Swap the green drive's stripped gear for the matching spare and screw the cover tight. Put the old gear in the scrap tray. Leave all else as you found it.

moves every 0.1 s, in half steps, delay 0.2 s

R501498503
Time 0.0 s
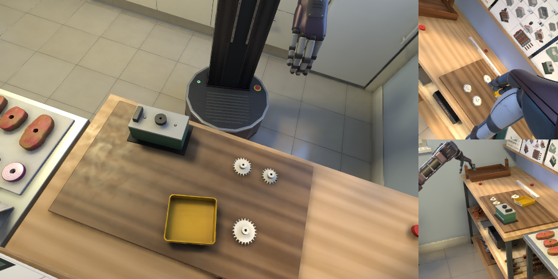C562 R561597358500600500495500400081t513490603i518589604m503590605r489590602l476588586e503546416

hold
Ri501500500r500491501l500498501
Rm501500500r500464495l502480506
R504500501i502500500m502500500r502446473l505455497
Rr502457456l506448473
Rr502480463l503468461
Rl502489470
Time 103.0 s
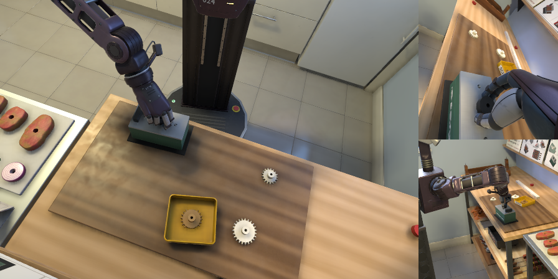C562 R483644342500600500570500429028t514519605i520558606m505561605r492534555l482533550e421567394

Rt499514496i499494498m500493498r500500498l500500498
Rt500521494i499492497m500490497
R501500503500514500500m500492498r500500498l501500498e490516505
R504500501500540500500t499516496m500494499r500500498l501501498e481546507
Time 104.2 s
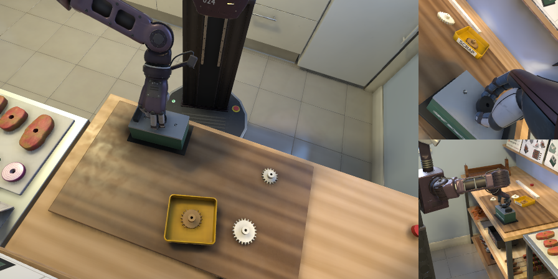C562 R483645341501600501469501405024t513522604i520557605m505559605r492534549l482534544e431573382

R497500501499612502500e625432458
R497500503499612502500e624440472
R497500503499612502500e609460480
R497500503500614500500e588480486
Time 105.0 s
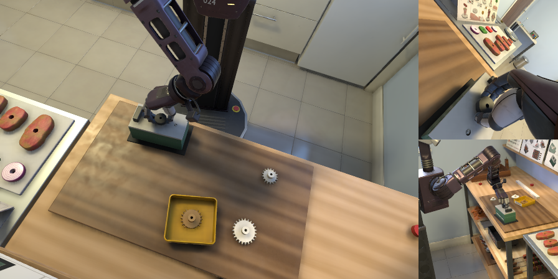C562 R483645341499600500405499531025t513520605i520557605m505558605r491535548l482535543e470557369

R501500504501446498500t501497500i500504500m500504500e499478510
R501500503501406498500t500495500i500507500m500507500r500500501l500500501
R501500503502388501500t499495499m500504500l500500502e465474518
R501500503500386500500t499497500m500502500r500499505l500499503e438490518
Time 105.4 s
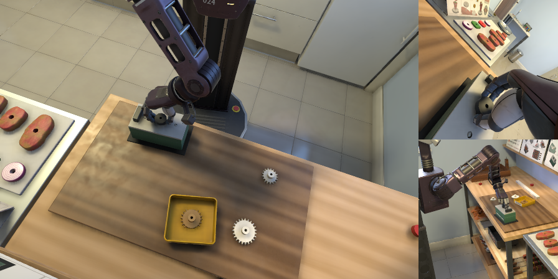C562 R482645341500600500400500503033t514517605i520561605m505562605r491535548l482535544e470554371

R502498501501386498500r500499504l501498504e422498521
R504498501501386498500e405508527
R504500501501388498500i499501500r500500502l500500502e378536533
R503500503501388498500r500500502l500500501e354566544
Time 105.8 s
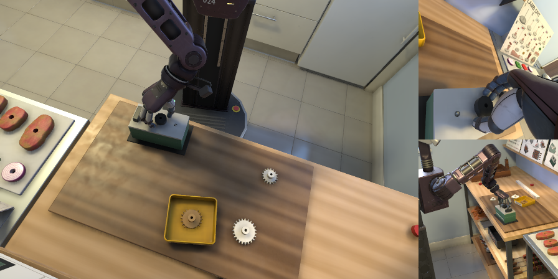C562 R482644341500600501428500431039t513513605i521564605m505564605r491534552l482533548e456553375

R502500501498386499500l500500501e349584559
R500498500498386499500m500501500r500500502l500500501e364588572
R500500500498388499500l500500501e390580576
R500498500501396498500t500506500i500496500m500496500e428554561
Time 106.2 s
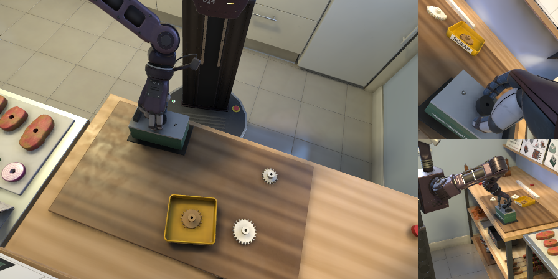C562 R483645342499600501498501400039t513513605i520565605m505564605r492534554l482533549e428567386

R500500500501410498500
R503500499501422498500i500496500m500495500e498472514
R501500498498436499500t500505499i500496500m500496500
R501496498498462499500t500505500i500496500m500501500
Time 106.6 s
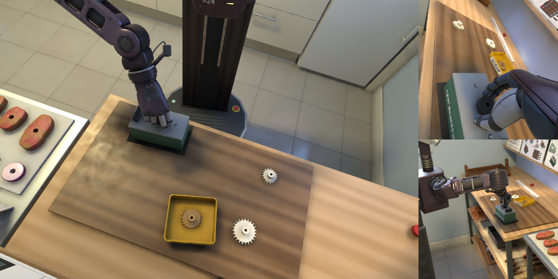C562 R483645342499600501559501419030t513519605i520561605m505561605r492534555l482533550e420571394

Ri500496500
R502498501t500504499i500499500m500497499
Rt500510497i500496499m500494499r500500498l501500498
Rt500507498i500497499m500495499
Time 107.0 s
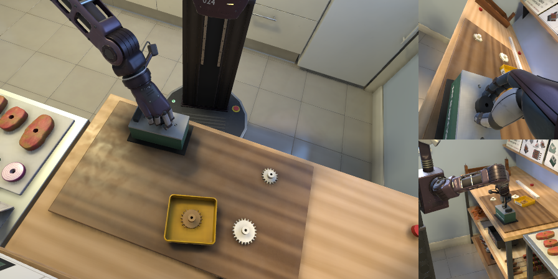C562 R483644341500600500571500430027t513521605i520560606m505560605r492534555l482533550e421567394

R503500503500518500500t500508498i499496499r500500497e490514505
R503500503500546500500t500510498i499495499m500496499l501500498e481546507
R502500501500566500500t501512497i499494499m500495499r500500498
R500498500499584502500t503514496m500493498r500500498l500500498
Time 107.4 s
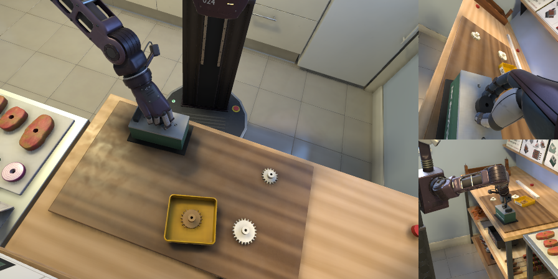C562 R483645342500600501562501421026t512521604i520559605m505559605r492534553l482533547e420571394

R502498501499598502500t503515496i499493498r500500498l500500498
R503498499498610499500i499492498m500493498r500500498
R503500499498612499500t502517495i499490497m500491497r500500498l500500498e570480432
R502500501499612502500r500501498l500501498e604440424
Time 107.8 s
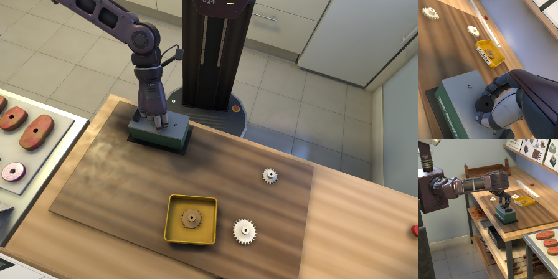C562 R483645341500600501503501400025t513522604i520559605m505559605r492533550l482533545e423577388

R502498501499612502500i499491498e621420431
R500498500499614502500r500501499e629422444
R500498500499614502500e628432459
R500498500501614503500e624442472
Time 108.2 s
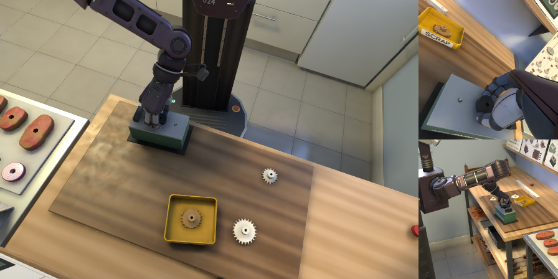C562 R483645341501600500432500426024t512522604i520558605m505558605r492534548l482534543e444564375

R498498499501616503500t504518495r500501499l500501499e611460481
R498498499500614500500e581486484
R499498502500612500500t504517495m500493498e559500487
R499498502500588500500t502508498i499496499m500496499e543504491
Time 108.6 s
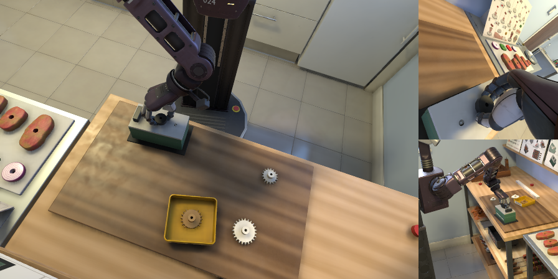C562 R483645341500600500400500495024t512522604i520558605m505558605r492535547l482535542e465557370

R500498500500552500500t499500500i500501500m500501500r500499501l500499501
R499498502500492500500t499498500i500503500m500503500
R499498502500436500500t500496500i500504500m500504500e502472513
R501498503500400500500t501494500i500506500m500506500r500500502l500500501
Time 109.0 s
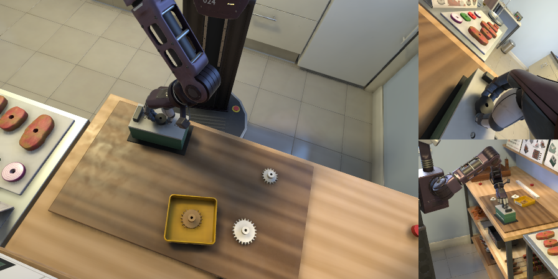C562 R483645341500600500405500531028t511519605i520559605m505559605r492534548l482534543e470557369

R503498503500388500500t501494500i500504500m500504500r500498502l500500501e464474520
R501498503500388500500t500497500r500499504l501499504e431494518
R502500501500386500500l501499503e418500520
R502500501501388498500e402514525
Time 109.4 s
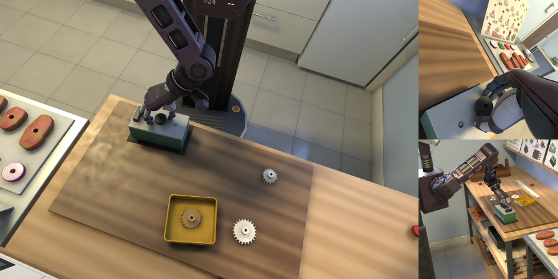C562 R483645341500600500409500460039t513513605i520564605m505564605r492533550l482534545e464552373

R504500501501388498500t500501500r500500502l500500501e371540535
R504498501501388498500l500500501e353570548
R502498501498388499500r500500502l500500501e352586562
R500498500498390499500l500500501e370586572
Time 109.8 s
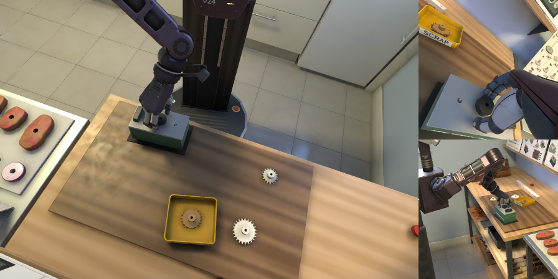C562 R483645341500600502473501404038t512514605i520564605m505564605r492533554l482533547e440559380

R500500500498388499500t500501500i500499500m500499500r500501502l500500502e397576574
R498500499500396500500t500505500i500495500m500495500e436548557
R500500500501412498500
R503500499501426498500t500505500i500495500m500495500e503466509
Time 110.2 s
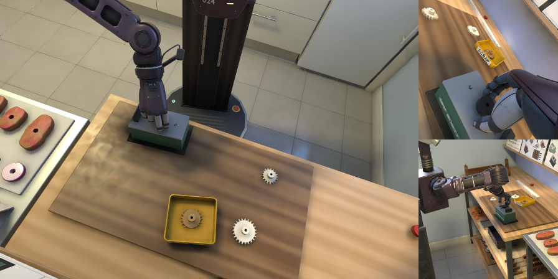C562 R483645342499600501538501408036t512515605i520563605m505563605r492534555l482533549e420573392

R503498499499442497500t500504500i499500500m500501500
R501496498498468499500t500504500m500501500
Rt500501500i499500500m500499500
R502500501500498500500t500507498i500496499m500495499r500500499
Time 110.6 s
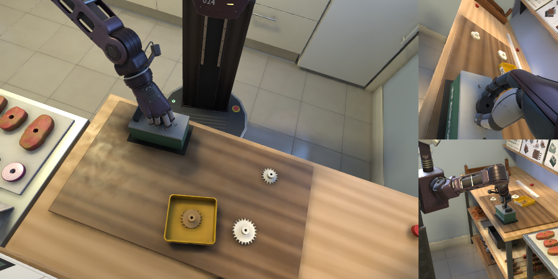C562 R483644341500600500571500430029t513520605i520561605m505561605r492534556l482533550e421567394

Rt501513497i500492499m500492498r500500497l500500498
Rt501515496i500492499m500493498
R502500501500502500500t501516496i499493499m500493498l501500498
R501500503501524503500t501517495i499493498m500492498r500500498l501501498e488522505
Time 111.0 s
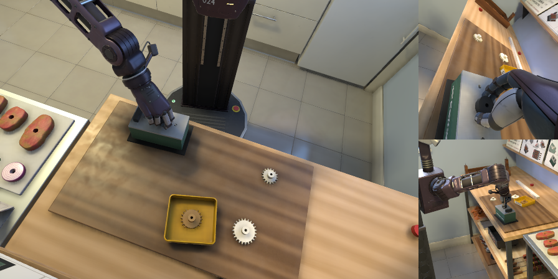C562 R483644341500600500571500430025t513521604i520557605m505558605r492534553l482533548e421567394

R502500501501550503500r500500498e479552506
R500500500499570502500t502518495i499492498m500491497r500500498l500500498
R500500500498586499500r499500498l500500498
R503500499498600499500t502517495r499500498
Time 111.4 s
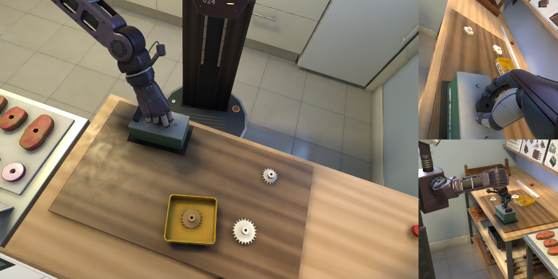C562 R483645342499600501549501413024t513522604i520557605m505559605r492534551l483534546e419574394

R503500499498610499500r500500498l500500498e550502442
R502500501500612500500e579466429
R502500501499612502500e603436426
R500500500499614502500r500501499l500501499e622422434
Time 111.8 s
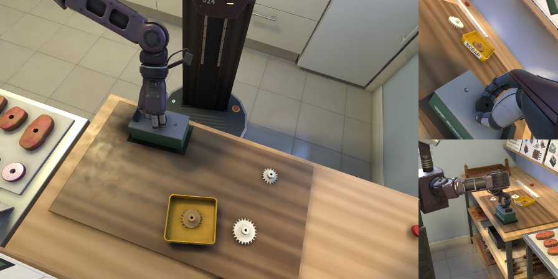C562 R483645341501600501480501402024t513522604i520557605m505558605r492534549l482534544e427575384

R500500500499614502500e628424448
R497500501501614503500e625436462
R497500501501614503500e620448473
R499500502499614502500r499501499e607464481
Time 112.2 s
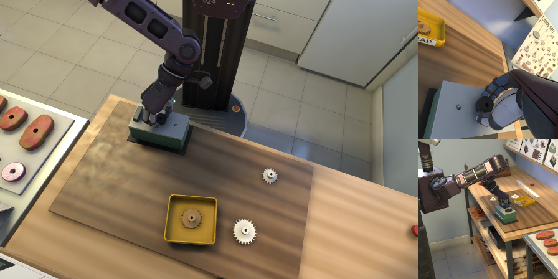C562 R483645341500600500412500452024t514522604i520557605m505558605r492535548l482535543e452561373

R499498502497614501500e578490485
R499498502500610500500t501516496i499493499m500493498r500501499e556504488
R499500502501578498500t500507498i499497499m500497499e534506492
R501500503500538500500t500499500i500501500m500501500r501499501
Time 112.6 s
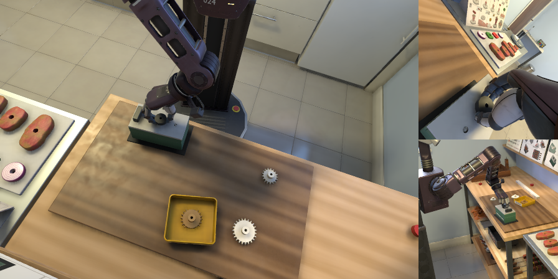C562 R483645341500600500402500519024t514521605i520557605m505558605r491536547l482535543e468557370

R501500504500480500500t501497500i500503500m500503500r500499501
R501498503500428500500t501496500i500505500m500505500e498472514
R501498503500394500500t500494500i500507500m500506500r500500502l500499503
R501498503500386500500t499494500i500505500m500504500e456476520
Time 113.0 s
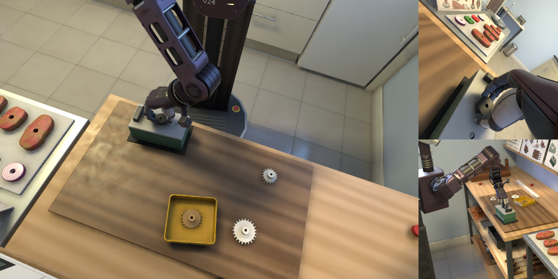C562 R482645341500600500401500514030t514518605i520560605m506561605r492535548l482535543e470555370

R501498503502386501500t499497500r500499505l501498503e427496517
R502500501501388498500l500499504e416502521
R504500501501388498500t499501500r500500502e395518527
R506500502501388498500r500500502l500500503e365548537
